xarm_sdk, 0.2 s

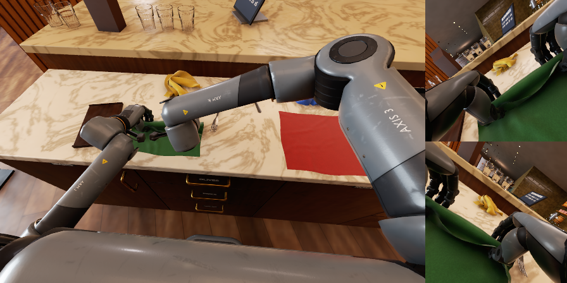R 531 134 26, 31 7 -95, 95 1 31, 21, tips 17 29 123, 25 66 125, 6 67 125, -14 61 121. L 525 289 26, 32 -6 -94, -95 0 -32, 23, tips 17 -27 123, 25 -65 124, 6 -67 124, -14 -60 121. Base. Head 5 56. Camera 121 6 529, 56 5 -83, 8 -100 0
right.set_servo_cartesian([530.6, 133.9, 25.6, 161.8, -3.8, 92.0])
right.set_gripper_position(187)
right.move_thumb(16.8, 28.8, 123.3)
right.move_index(25.2, 65.5, 125.1)
right.move_middle(5.6, 67.3, 124.7)
right.move_ring(-13.8, 60.6, 120.7)
left.set_servo_cartesian([524.6, 289.3, 25.8, -161.0, -3.2, -91.1])
left.set_gripper_position(200)
left.move_thumb(16.9, -26.7, 123.5)
left.move_index(25.2, -64.9, 124.2)
left.move_middle(5.6, -66.6, 124.1)
left.move_ring(-13.7, -60.2, 121.1)
base.move(0.0, 0.0, 0.0)
head.move(4.7, 55.8)

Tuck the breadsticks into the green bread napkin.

right.set_servo_cartesian([527.7, 134.7, 26.3, 157.0, -3.4, 92.2])
right.set_gripper_position(183)
right.move_thumb(16.9, 29.0, 123.3)
right.move_index(25.3, 66.0, 125.0)
right.move_middle(5.6, 66.7, 124.7)
right.move_ring(-14.0, 61.2, 120.7)
left.set_servo_cartesian([521.8, 288.8, 26.6, -156.5, -3.3, -91.3])
left.set_gripper_position(197)
left.move_thumb(16.9, -26.2, 123.4)
left.move_index(25.1, -65.1, 124.3)
left.move_middle(5.6, -66.8, 123.9)
left.move_ring(-14.0, -60.8, 121.1)
base.move(-0.1, 0.0, 0.0)
